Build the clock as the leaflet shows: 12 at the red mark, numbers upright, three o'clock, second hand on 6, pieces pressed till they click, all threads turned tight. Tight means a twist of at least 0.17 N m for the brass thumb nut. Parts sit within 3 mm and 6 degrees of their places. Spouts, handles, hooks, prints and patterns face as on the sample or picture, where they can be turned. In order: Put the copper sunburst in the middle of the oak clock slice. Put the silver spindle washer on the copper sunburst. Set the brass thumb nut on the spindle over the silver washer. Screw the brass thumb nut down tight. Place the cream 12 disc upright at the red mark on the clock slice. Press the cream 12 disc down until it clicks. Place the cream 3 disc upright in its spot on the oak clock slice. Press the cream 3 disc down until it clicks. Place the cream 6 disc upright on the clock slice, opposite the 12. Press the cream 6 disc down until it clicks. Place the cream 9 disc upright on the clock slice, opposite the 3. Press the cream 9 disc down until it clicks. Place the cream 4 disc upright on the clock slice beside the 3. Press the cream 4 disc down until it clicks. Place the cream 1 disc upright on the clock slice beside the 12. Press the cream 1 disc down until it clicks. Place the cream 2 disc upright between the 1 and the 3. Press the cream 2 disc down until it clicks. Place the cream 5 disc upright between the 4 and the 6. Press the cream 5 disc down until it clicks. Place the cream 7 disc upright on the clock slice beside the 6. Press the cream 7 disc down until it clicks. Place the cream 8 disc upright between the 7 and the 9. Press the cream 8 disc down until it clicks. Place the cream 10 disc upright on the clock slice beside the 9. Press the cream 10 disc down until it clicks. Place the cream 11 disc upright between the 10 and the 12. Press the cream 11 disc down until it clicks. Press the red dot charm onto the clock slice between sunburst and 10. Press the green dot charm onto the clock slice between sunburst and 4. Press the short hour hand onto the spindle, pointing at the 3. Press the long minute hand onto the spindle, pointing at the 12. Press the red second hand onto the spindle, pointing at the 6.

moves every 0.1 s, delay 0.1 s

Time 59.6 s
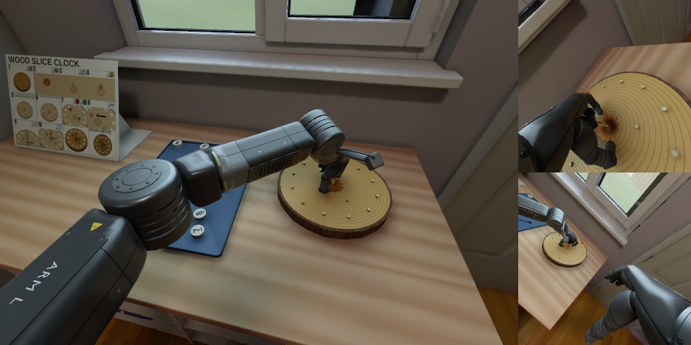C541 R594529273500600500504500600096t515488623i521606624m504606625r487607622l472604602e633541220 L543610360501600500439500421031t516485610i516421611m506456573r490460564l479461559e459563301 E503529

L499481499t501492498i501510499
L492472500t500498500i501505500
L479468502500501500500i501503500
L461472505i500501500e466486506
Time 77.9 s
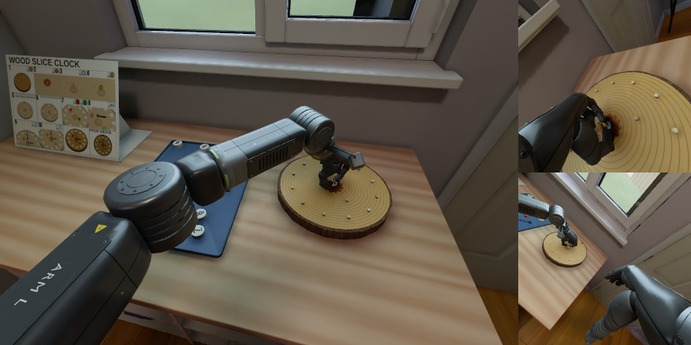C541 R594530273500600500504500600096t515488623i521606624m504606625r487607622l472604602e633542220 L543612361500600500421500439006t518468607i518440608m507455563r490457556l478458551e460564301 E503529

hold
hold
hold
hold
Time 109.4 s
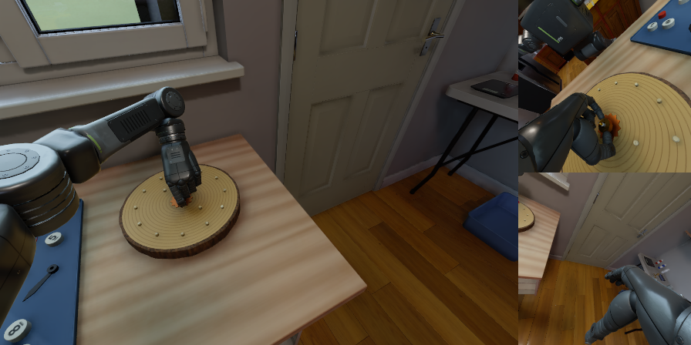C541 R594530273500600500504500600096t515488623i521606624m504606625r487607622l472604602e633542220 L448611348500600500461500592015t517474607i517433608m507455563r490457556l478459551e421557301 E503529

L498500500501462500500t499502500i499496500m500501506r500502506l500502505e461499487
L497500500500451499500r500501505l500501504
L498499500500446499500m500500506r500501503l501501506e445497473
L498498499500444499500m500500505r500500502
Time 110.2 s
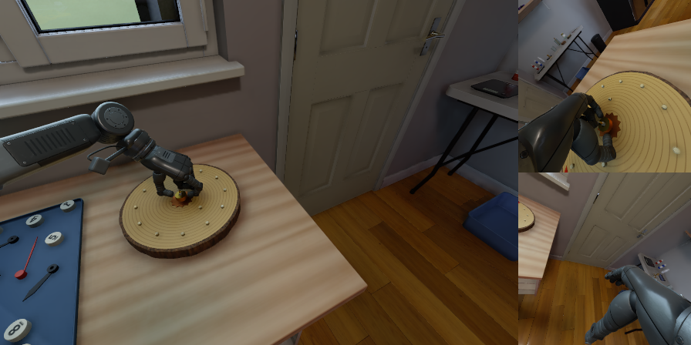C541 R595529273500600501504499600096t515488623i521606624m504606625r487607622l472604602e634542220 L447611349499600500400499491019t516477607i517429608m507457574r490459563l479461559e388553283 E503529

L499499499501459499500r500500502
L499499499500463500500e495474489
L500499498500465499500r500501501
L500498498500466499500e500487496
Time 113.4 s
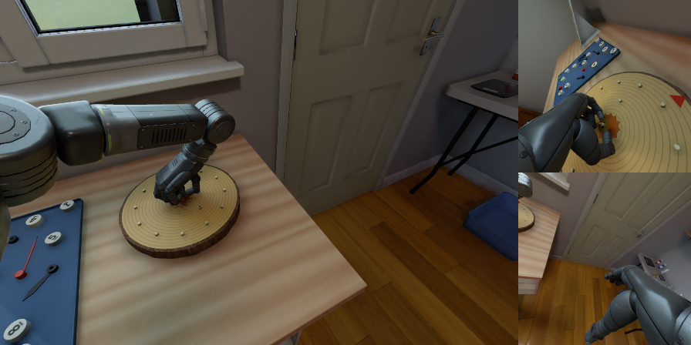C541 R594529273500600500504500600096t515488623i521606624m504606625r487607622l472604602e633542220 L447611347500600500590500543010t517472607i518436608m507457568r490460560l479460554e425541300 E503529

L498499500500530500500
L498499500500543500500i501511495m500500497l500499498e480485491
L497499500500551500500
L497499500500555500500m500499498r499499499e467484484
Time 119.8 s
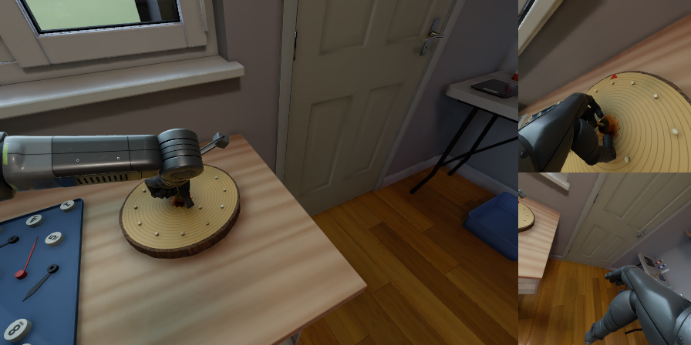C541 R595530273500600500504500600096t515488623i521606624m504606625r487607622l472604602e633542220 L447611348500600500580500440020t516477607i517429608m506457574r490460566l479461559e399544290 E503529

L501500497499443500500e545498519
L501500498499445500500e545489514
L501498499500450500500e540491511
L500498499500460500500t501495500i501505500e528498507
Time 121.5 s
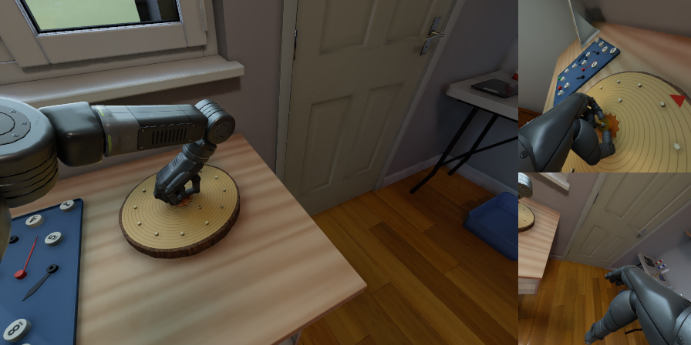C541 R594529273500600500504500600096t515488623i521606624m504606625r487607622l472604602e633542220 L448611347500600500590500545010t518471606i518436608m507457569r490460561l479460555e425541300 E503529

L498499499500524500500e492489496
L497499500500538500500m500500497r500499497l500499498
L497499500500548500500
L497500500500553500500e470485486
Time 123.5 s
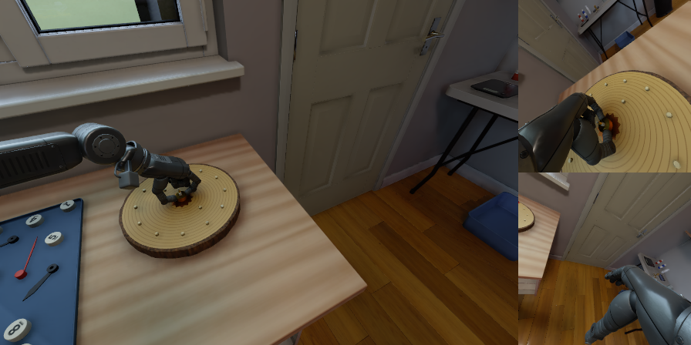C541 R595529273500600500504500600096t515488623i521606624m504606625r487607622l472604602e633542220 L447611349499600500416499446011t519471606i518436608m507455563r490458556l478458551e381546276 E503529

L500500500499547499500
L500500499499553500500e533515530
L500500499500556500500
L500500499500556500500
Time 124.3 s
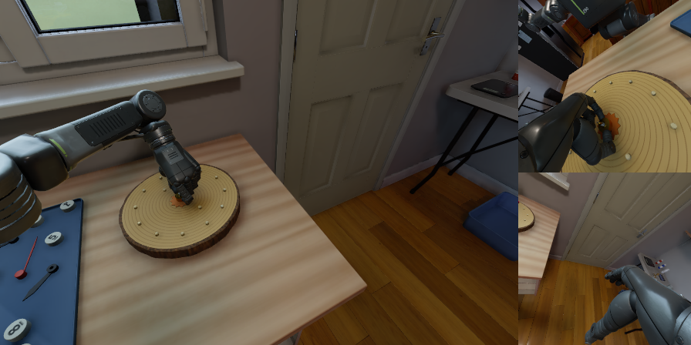C541 R594530273500600500504500600096t515488623i521606624m504606625r487607622l472604602e633542220 L448612349501600501436500577011t519471606i518436608m507455562r490458556l478458551e410556297 E503529

L499499498499524501500
L499499499500512501500
hold
hold
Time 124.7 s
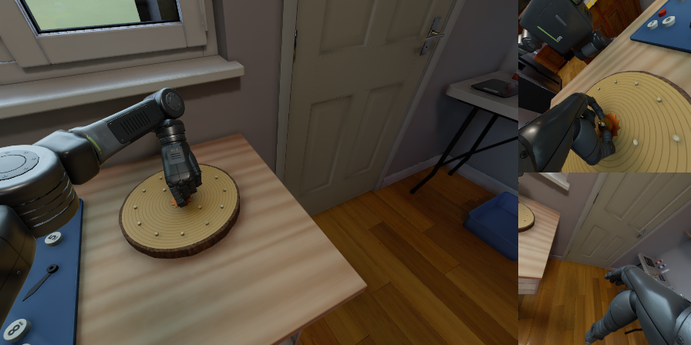C541 R594529273500600500504500600096t515488623i521606624m504606625r487607622l472604602e633542220 L448612348501600500463500593011t518471606i518436608m507455562r490457556l478458551e421557301 E503529

hold
Lt500495498i501508497
L498498499t500499499i500502499
Lt500501500i500499500
L499497499500499500500t500502500
L499497499500496500500t500503500i500498500
L499498499500490500500t500503500i500498499e494497498
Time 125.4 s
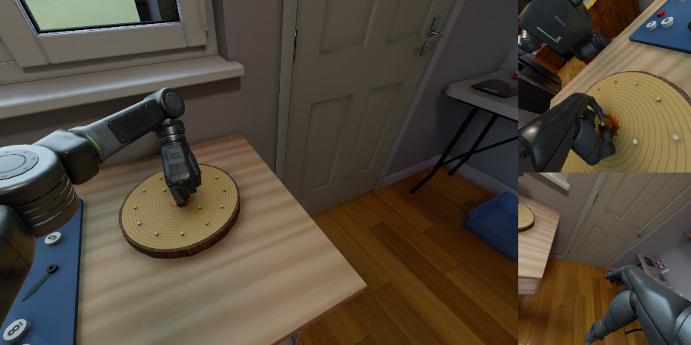C541 R594529273500600500504500600096t515488623i521606624m504606625r487607622l472604602e633542220 L448611348500600500463500593013t518472607i518434609m507455562r490457556l478458551e421557301 E503529

L499499500500476500500t499504500i499495499m500501502r500501502l500501501
L499500500500462500500m500501506r500502504l500502504
L498500500500451500500m500502507r500501503l501503504e450499480
L497499500500446499500m500501507r500501506l501501505
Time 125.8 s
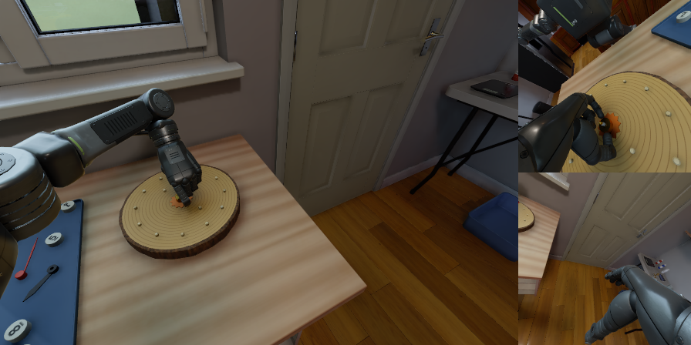C541 R594530273500600500504500600096t515488623i521606624m504606625r487607622l472604602e633542220 L448611349499600500436499577019t517476606i517430608m507456565r490458558l478459552e413557298 E503529

L498498499501443499500m500500506e444492469
L498499499501444499500r500501505l500500502
L499499499501444499500i500501500l500500502
L499499499501446499500m500500501r500500502e467486470
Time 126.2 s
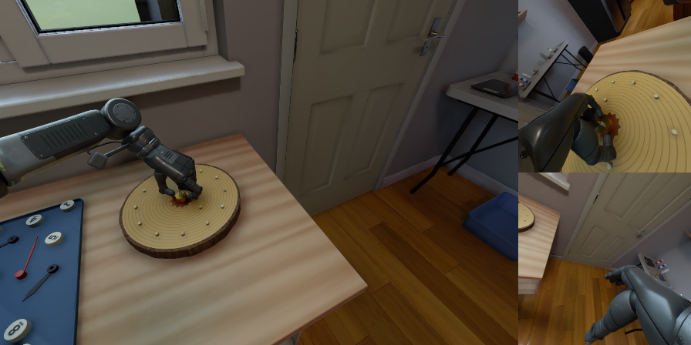C541 R595529273500600501504499600096t515488623i521606624m504606625r487607622l472604602e634542220 L447611349499600500400499500020t517477607i517429608m507456573r490460564l478461557e388553283 E503529

L499498499501452499500l501500502
L499498499501459499500r500500501e488474483
L499499499500463499500
L499499498500465499500
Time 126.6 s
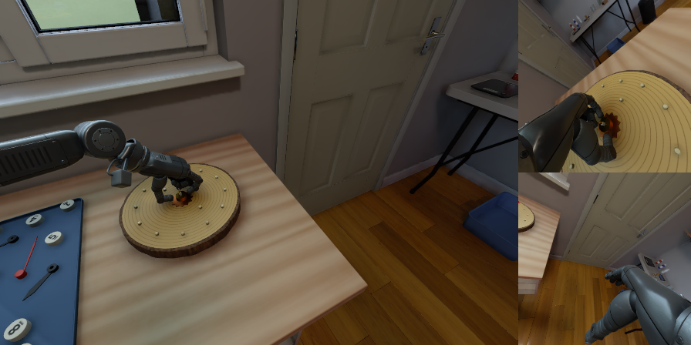C541 R595529273500600500504500600096t515488623i521606624m504606625r487607622l472604602e634542220 L447611349499600500417499444019t517477607i517430608m507457574r490460566l479461559e382547276 E503529

L499500498500466500500
Re500500500 L500499498500468500500e502492500
L500499498500466500500e500509502
L499499499500459500500e500521507
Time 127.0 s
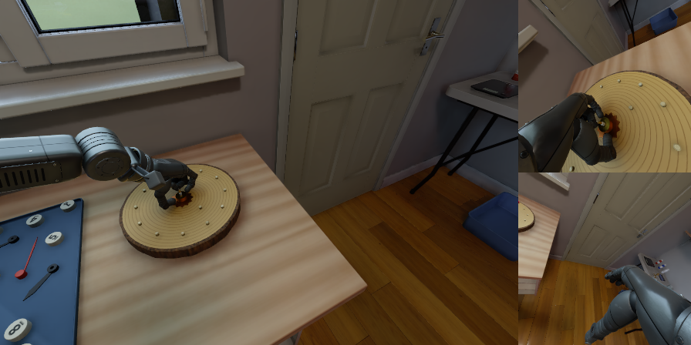C541 R595529273500600500504500600096t515488623i521606624m504606625r487607622l472604602e633542220 L447611349499600500451499413019t517477607i517430608m507457574r490460566l479461559e382539275 E503529

L498498500501454500500e508520514
L499500499501449500500
L500497499501446500500
L501499498500444500500e539496531
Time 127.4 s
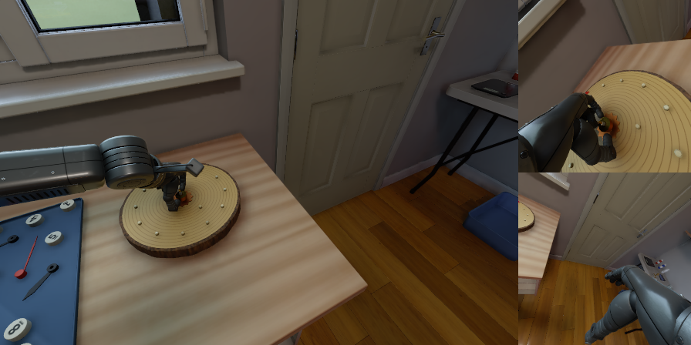C541 R595529273500600500504500600096t515488623i521606624m504606625r487607622l472604602e634542220 L446611348500600500512500401019t517477607i517430608m507457574r490460566l479461559e385545279 E503529

L501499498500443501500
L501499498500443501500e547495529
L500500498499443500500
L500499498499444500500e544500521
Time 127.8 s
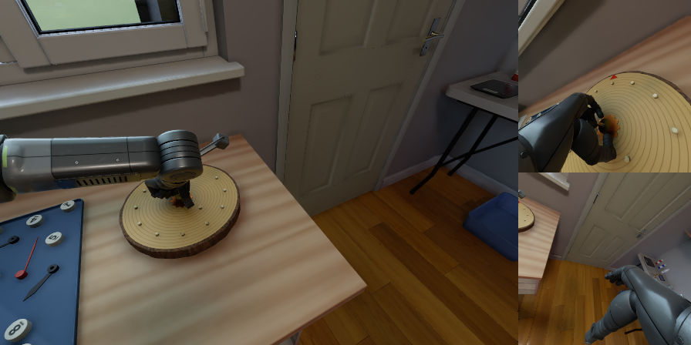C541 R595530273500600500504500600096t515488623i521606624m504606625r487607622l472604602e633542220 L447612348500600500579500439019t517477607i517430608m507457574r490460566l479461559e401545292 E503529

L501500498499444500500e545492516
L501499499500448501500e544487512
L501498499500453500500t500498500i500502500e534496509
L500498499500467500500t500495500i500505500
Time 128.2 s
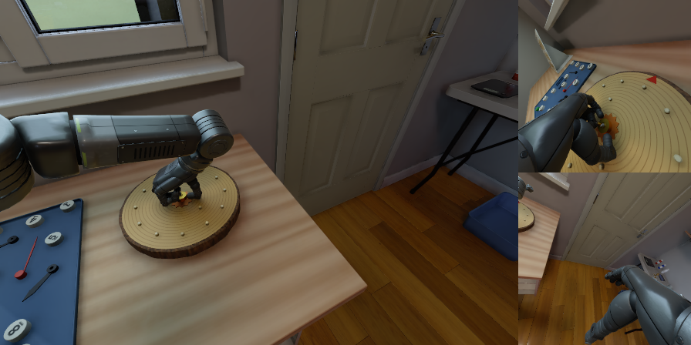C541 R594529273500600501504499600096t515488623i521606624m504606625r487607622l472604602e633542220 L447612347500600500599500513019t517477607i517430608m507457574r490460566l479461559e419542298 E503529

L499499499500481500500e512502503
L499499500500492500500i500505500
Lt500501500i500505500
L499500499t500503500i500501500
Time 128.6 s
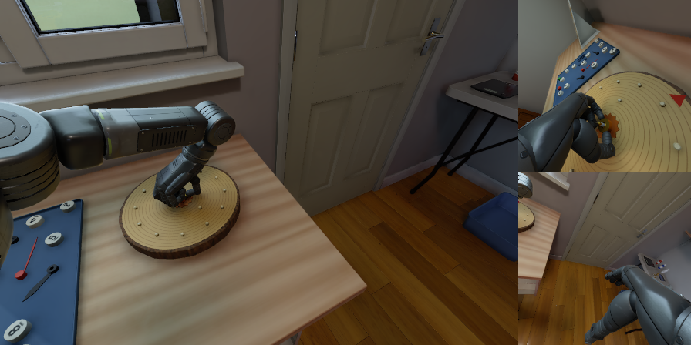C541 R594530273500600500504500600096t515488623i521606624m504606625r487607622l472604602e633542220 L447612348500600500589500545013t517473607i517434608m507457574r490460566l479461559e425543300 E503529

Lt501499499i501503499r500500499
Lt501494498i501506497m500500497r500500497l500500498
Lt501491497i502508496
Li501508496m500500497r500500497l501500497
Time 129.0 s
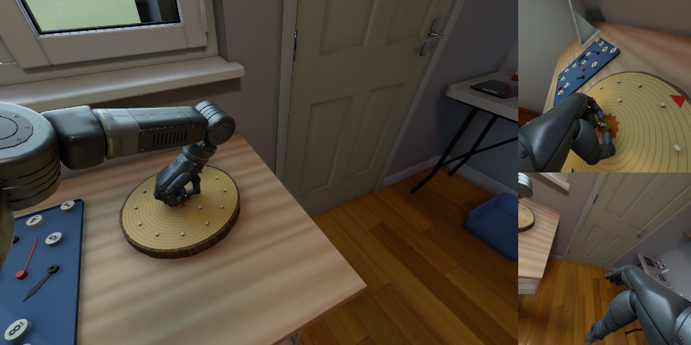C541 R594530273500600500504500600096t515488623i521606624m504606625r487607622l472604602e633542220 L447612348500600500589500545011t517472606i518436608m507456572r490460564l479461558e425543300 E503529

Lt501491497i502510496m500500497r500500497
Lm500500497l501499498
L499499499500502500500m500500497r500500497l500500498
L499499499500505500500m500500497l500500498
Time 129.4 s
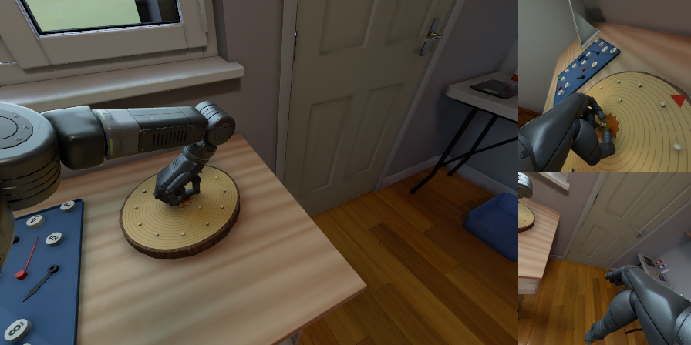C541 R594530273500600500504500600096t515488623i521606624m504606625r487607622l472604602e633542220 L447612348500600500590500544010t518471606i518436608m507456568r490460561l479460555e425543300 E503529

L498499500500514500500m500500497r500499497l500500498
L498499500500527499500
L498500500500539499500m500500497r500499498l500499498e483483492
L497500500500546500500
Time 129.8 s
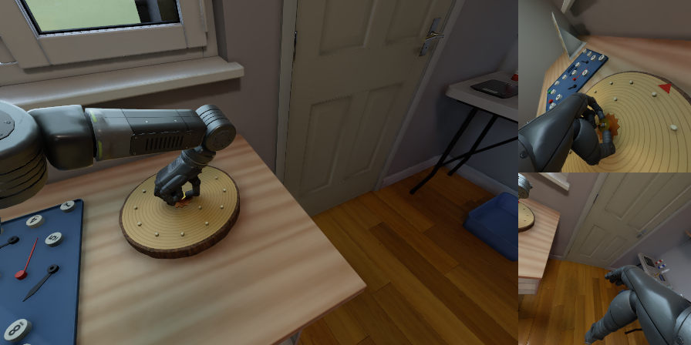C541 R594530273500600500504500600096t515488623i521606624m504606625r487607622l472604602e633542220 L447612348500600499599500511010t518471607i518436608m507456565r490459558l479460553e420539298 E503529

L497500500500549500500m500499498r500499498
L497500500500551500500
L498500500500550500500t500492496m500499499l500499499e465491482
L498500500500550500500r499499499
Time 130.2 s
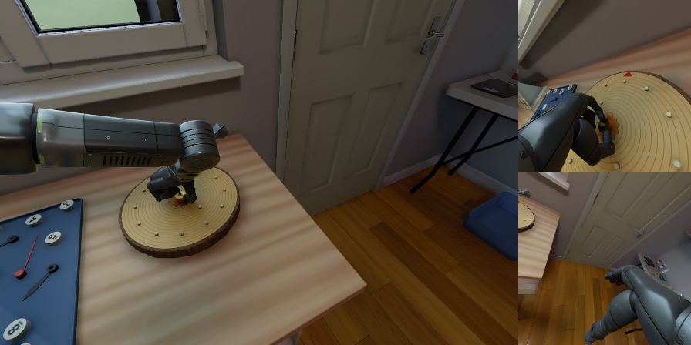C541 R594529273500600500504500600096t515488623i521606624m504606625r487607622l472604602e633541221 L447611348499600500582500443011t518471607i518436608m507455563r490458556l478459551e407534292 E503529

L498500500500550499500
L498500500500551499500e455512474
L498500500500549500500
L499500500500545500500
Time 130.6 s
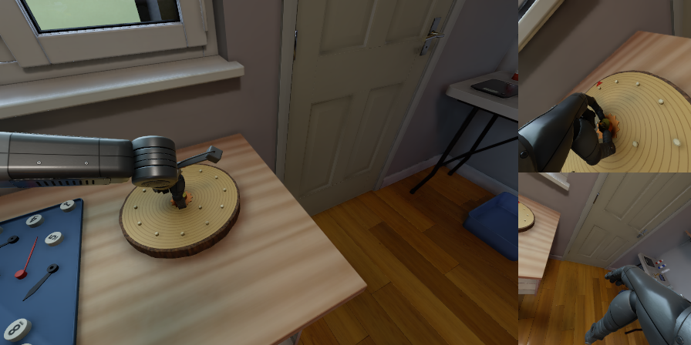C541 R594530273500600500504500600096t515488623i521606624m504606625r487607622l472604602e633542220 L447612348499600500524500403011t519471606i519436608m507455562r490458556l478458551e391537282 E503529

L499500500500537500500
L499500500500524499500
L499500500500512499500
hold
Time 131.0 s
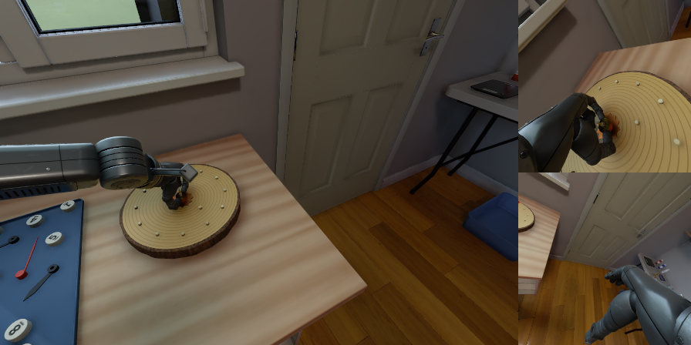C541 R595530273500600500504500600096t515488623i521606624m504606625r487607622l472604602e634542220 L447612349499600500488500401011t519471606i519436608m507455562r490458556l478458551e385539277 E503529

hold
hold
L499500499500501500500t499490496i501513494
L499500499499505500500t500484493i503518490m500500501
L499500499499511500500t500483492i503519489
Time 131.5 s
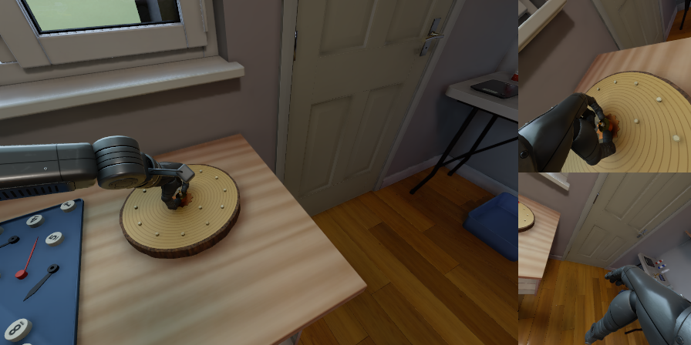C541 R595530273500600500504500600096t515488623i521606624m504606625r487607622l472604602e633542220 L447612349500600501485501401011t518471606i518436608m507455562r490458556l478458551e384540277 E503529

L498500499500518500500t500482491i504520488r500499500e495500495
L499500499500523500500
L499500499500525500500
L499500499500526500500
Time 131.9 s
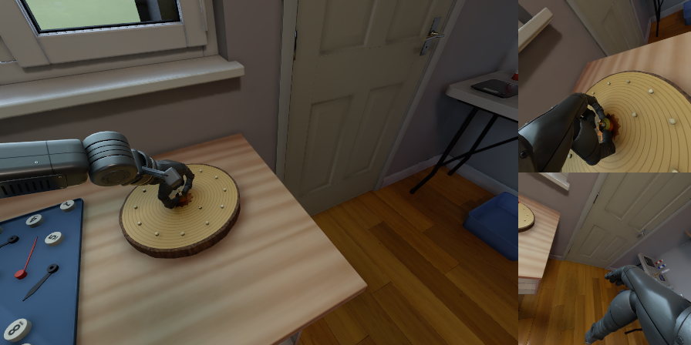C541 R595529273500600500504500600096t515488623i521606624m504606625r487607622l472604602e633542220 L447611349499600500463500407011t518471607i520436608m507455563r490457556l478458551e382539275 E503529

L499500499500526500500
L499500499500526500500
L499500499500527500500
L499500499499527500500
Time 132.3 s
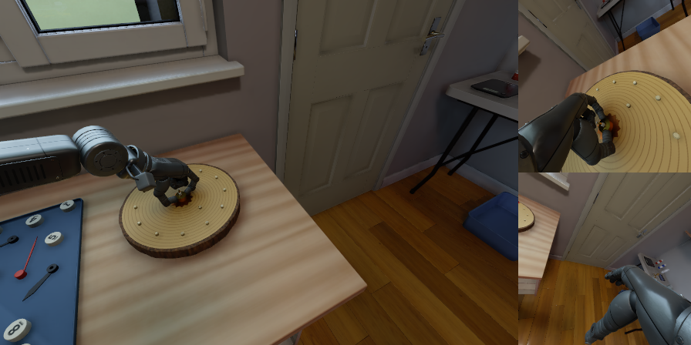C541 R594529273500600500504500600096t515488623i521606624m504606625r487607622l472604602e633542220 L447611349499600501433500426011t518471607i519436608m507455563r490457556l478458551e381544274 E503529

L499500499499527500500
L499500499500526499500e507512510
L499500499500526499500
L499500499500527500500
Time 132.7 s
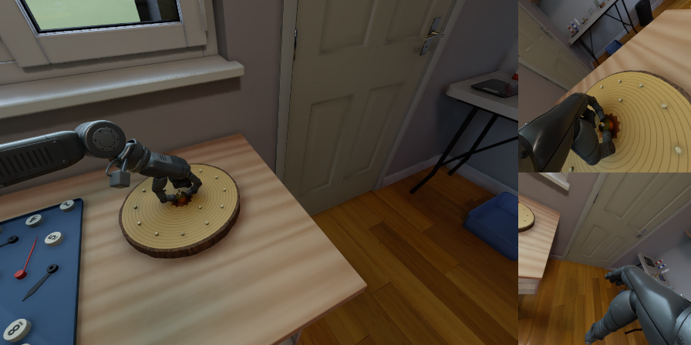C541 R595529273500600500504500600096t515488623i521606624m504606625r487607622l472604602e633542220 L447611349500600500410500456011t518471607i519436608m507455563r490457556l478458551e382550277 E503529

L499500498500527500500
L499500498500526500500
L499500498499526501500e519504516
L499500499499527501500
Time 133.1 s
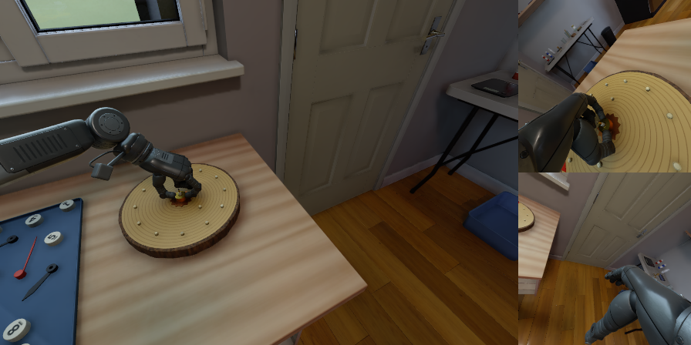C541 R594529273500600500504500600096t515488623i521606624m504606625r487607622l472604602e633542220 L447611349501600501400501492011t518471607i519436608m507455563r490457556l478458551e387554282 E503529

L499500499500527500500
L499500498500526500500
L499500498500526501500
L499500498500527501500e527500516
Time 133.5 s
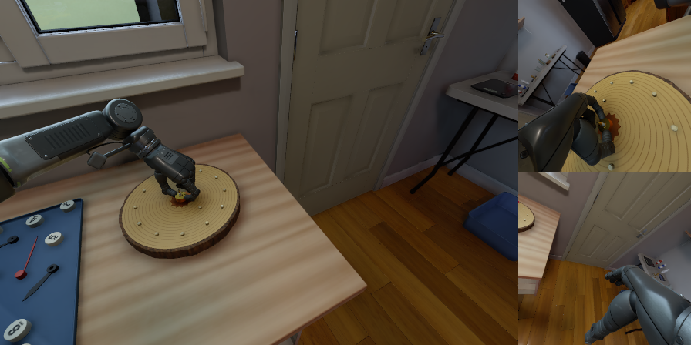C541 R594529273500600501504500600096t515488623i521606624m504606625r487607622l472604602e633542220 L448612349501600501404500529011t518471607i519436608m507455563r490457556l478458551e396556289 E503529

L499500498500527500500
L499499498500526500500
L498499498500526501500
L498499498500527501500
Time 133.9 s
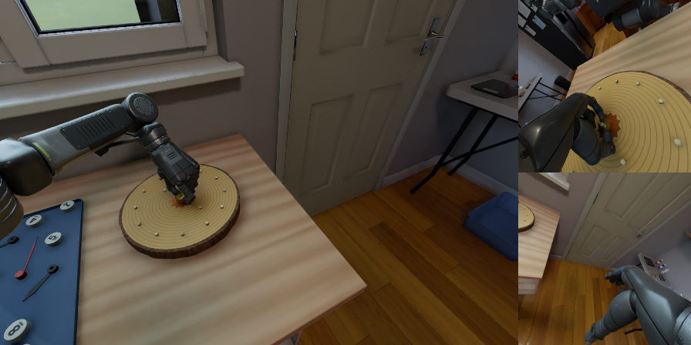C541 R594530273500600500504500600096t515488623i521606624m504606625r487607622l472604602e633542220 L448612349501600501422500562011t519471607i519436608m507455563r490457556l478458551e406557295 E503529

L498499498500526500500
L498499498500519500500
L498499499500512501500
L499499499500499500500
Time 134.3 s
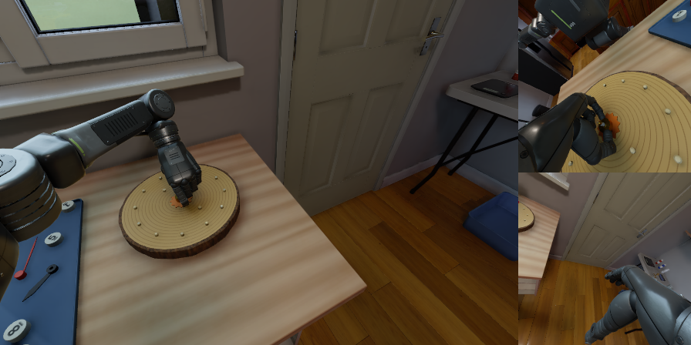C541 R594530273500600500504500600096t515488623i521606624m504606625r487607622l472604602e633542220 L448612348501600500446500584011t520471607i519436608m507455563r490457556l478458551e415557299 E503529

hold
hold
hold
hold
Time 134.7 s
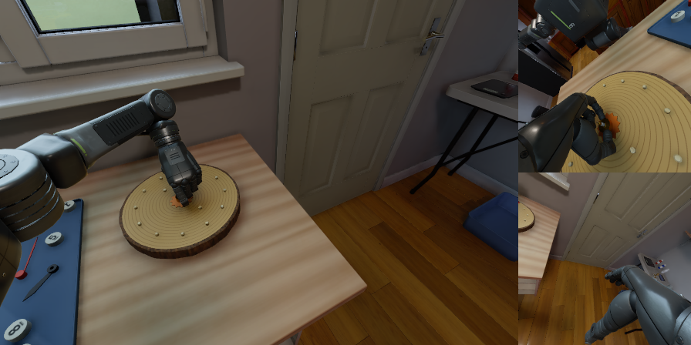C541 R594530273500600501504499600096t515488623i521606624m504606625r487607622l472604602e633542220 L448612349501600500445500584011t519471607i519436608m507455563r490457556l478458551e416558299 E503529

Lt500485493i502516491m500500499
L499498499500500501500t500494498i501507497m500500499
L499497499t500501500i500499500m500500501
Lm500500501
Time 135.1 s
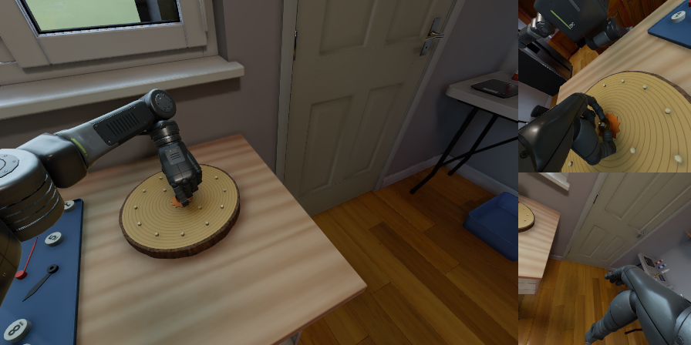C541 R594530273500600500504500600096t515488623i521606624m504606625r487607622l472604602e633542220 L448612349500600500445500584011t520471607i519436608m507455563r490457556l478458551e416558299 E503529

Lt500502500i500498500
L499498499t500503500i500498500
Lt499506499i500494499m500500501r500501501l500500501
Lt498504499i498495499m500501505r500502503l500502504
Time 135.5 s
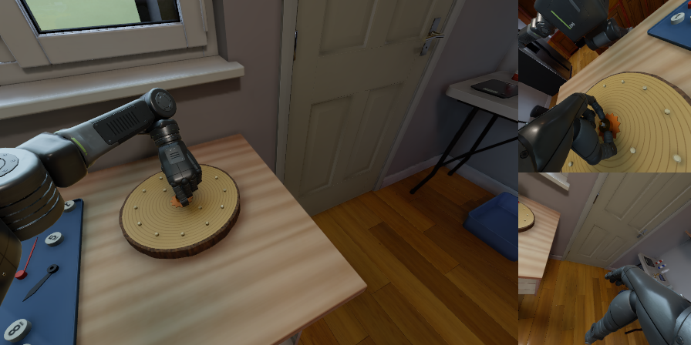C541 R594530273500600500504500600096t515488623i521606624m504606625r487607622l472604602e633542220 L448611349500600500445500584017t519475607i519432609m507455564r490457556l478458551e416557299 E503529

Lm500500506r500503505l500501503
Lt498500500m500500506r500501506l501502505
Lm500500505l501500503
L499498499m500501504r500500504l500500503
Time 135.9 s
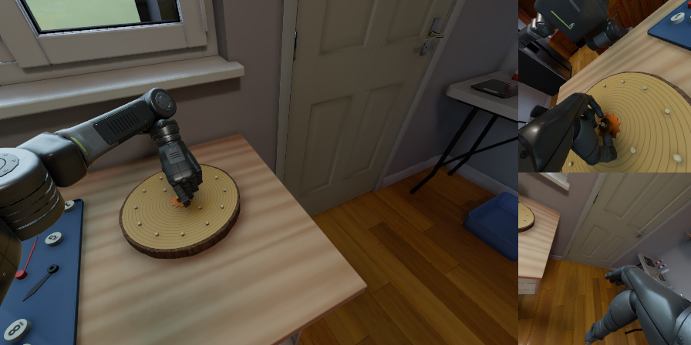C541 R594530273500600500504500600096t515488623i521606624m504606625r487607622l472604602e633542220 L448611349500600500445500584020t517477606i517429608m507456570r490459562l478460556e416557299 E503529

L499495499m500501503r500500502l500500502
L499488499r500500502
L499482499r500500502l501500501
L499475499l501500501
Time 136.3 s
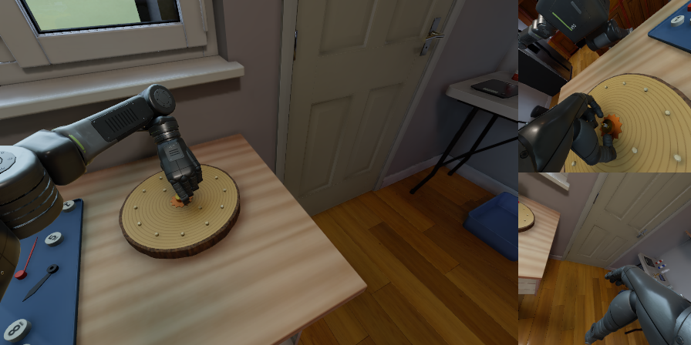C541 R594530273500600500504500600096t515488623i521606624m504606625r487607622l472604602e633542220 L448608349500600500445500584020t517477606i517429608m507457574r490459565l478460558e416556299 E503529

L499472499
L499473499
L500478499l500501501
L499486499
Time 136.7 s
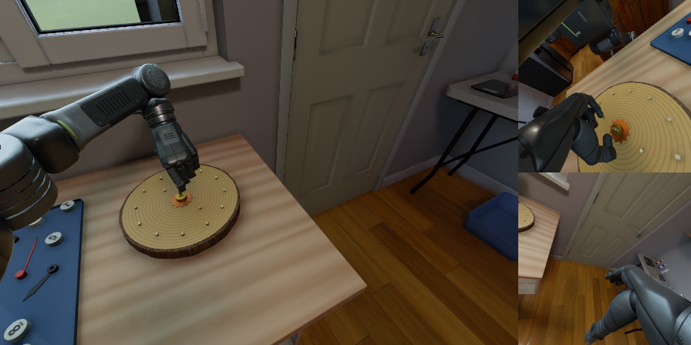C541 R594530273500600500504500600096t515488623i521606624m504606625r487607622l472604602e633542220 L448598349500600500445500584020t517477606i517429608m507457574r490459566l479460559e416552299 E503529

L499493499e502494500
L499497499
hold
hold
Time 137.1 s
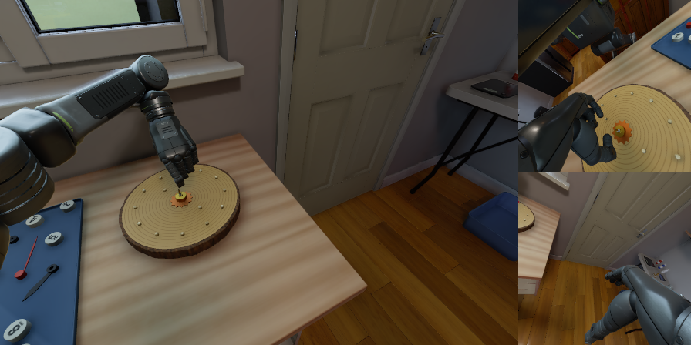C541 R594529273500600500504500600096t515488623i521606624m504606625r487607622l472604602e633542220 L448595349500600500445500584020t517477606i517429608m507457574r490460566l478461560e417549299 E503529

hold
Lt501502504i500497506m499500505
Lt501510514i501486515m499495523
Lt502523517i501474516m498471544
Lt498530512i504471509m499448544
Lt498524504i506484502m500445527
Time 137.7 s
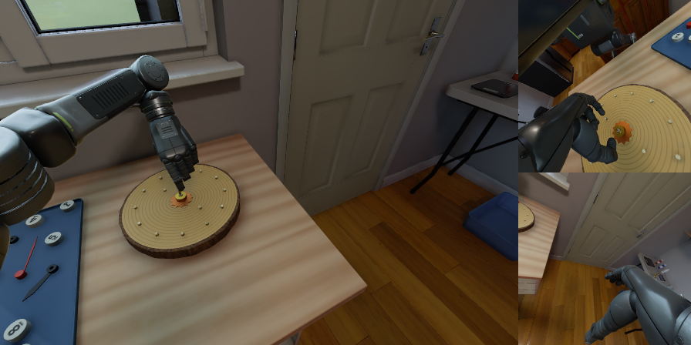C541 R594529273500600500504500600096t515488623i521606624m504606625r487607622l472604602e633542220 L448595349500600500445500584040t518488619i517413623m505452599r490460566l478461560e417549299 E503529

Lt497512500i506493500m503466507
Lt499505499i503498500m502483500
Li501497499
Li500499500
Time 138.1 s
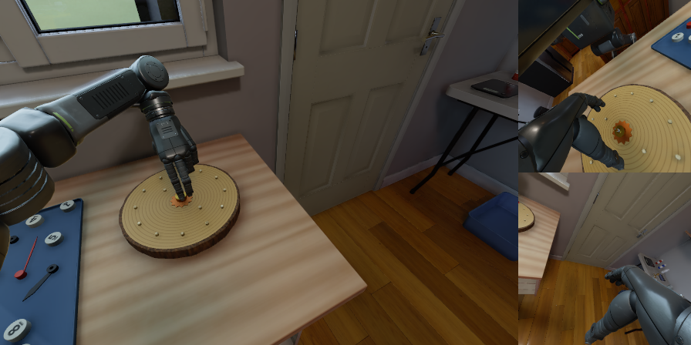C541 R594529273500600500504500600096t515488623i521606624m504606625r487607622l472604602e633542220 L448595349500600500445500584096t516511623i524395625m506398625r490460566l478461560e417549299 E503529

Lt500498501i500502501m500503500
L498497498500499500500t499492501i500506500m500510500
L497496498500497500500t500487501i500512500m500512500
L493494496500492499500t500486501i500512500m500512500
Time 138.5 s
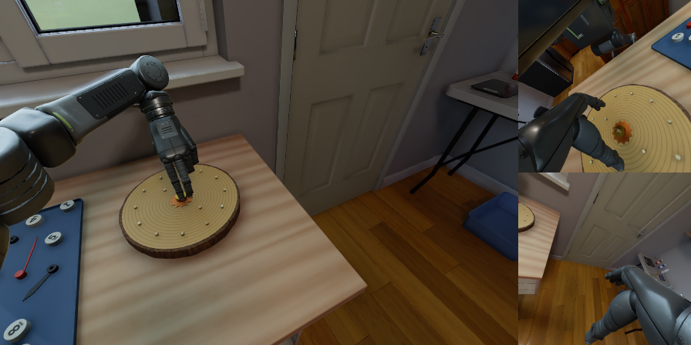C541 R594529273500600500504500600096t515488623i521606624m504606625r487607622l472604602e633542220 L448595348500600500445500584096t515510624i523398626m506398625r490460566l478461560e416549299 E503529

L487494494500485499500i500511500m500512500
L478493490500476500500t500496499i500512500m500512500
L472493488500468500500t500498498i500512500m500512500e447496471
L467494485501461500500t500493499i500511500m500512500e440495463
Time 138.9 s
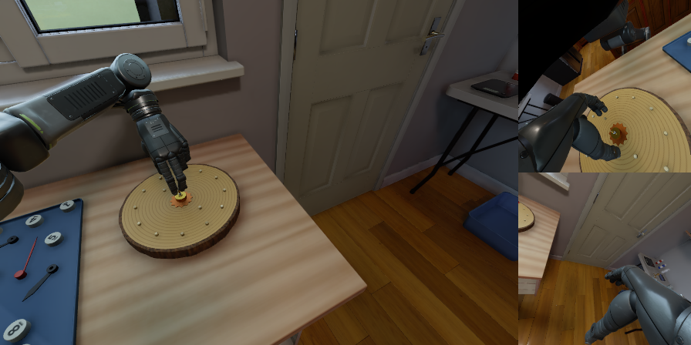C541 R594529273500600500504500600096t515488623i521606624m504606625r487607622l472604602e633542220 L442593346499600500425500567065t515496625i523417625m506416625r490460566l478461560e400548291 E503529

L464495484500456499500t500490500i500505500m500505500
L463496483500454499500t500489500i500505500m500505500
L462498483500455499500t500499500i500501500m500501500
L463498483500455500500t500493499i500506499m500506498r500500499l500499499e458502445
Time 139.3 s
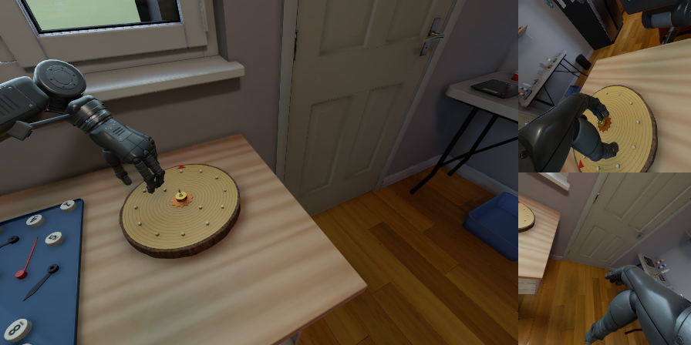C541 R595529273500600501504500600096t515488623i521606624m504606625r487607622l472604602e634542220 L429591340500600500402500518048t515487625i523424625m506424625r490460566l478461560e382548277 E503529

L462498483500453500500t500499500i500501500m500501500r500501500l501500500e463503441
L463499483500453500500t500495500e470506444
L463500483500454500500t500495500i500502500m500501500r501500500e476511446
L463500483500454500500t501483497i500508499m500508498r500500498l500500498e482512450
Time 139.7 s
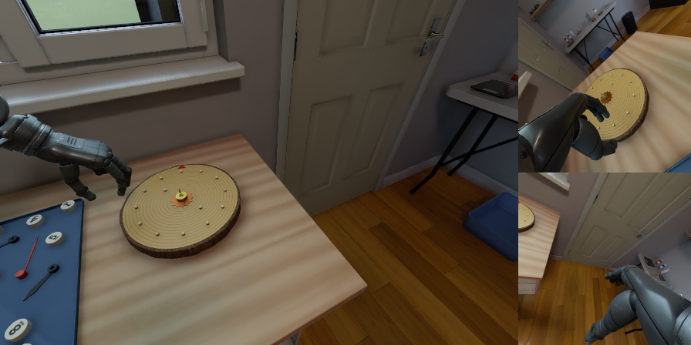C541 R595529273500600500504500600096t515488623i521606624m504606625r487607622l472604602e634542221 L414591334499600500411500455041t515483624i523427625m506427625r490460566l479461560e367550253 E503529

L464500484500454500500t500498500i500501500m500501500r500499500l500499500
L464501484500454500500i500497501m500497501
L463502484500454500500r500500501l500500501
L462502484500453500500i500497500
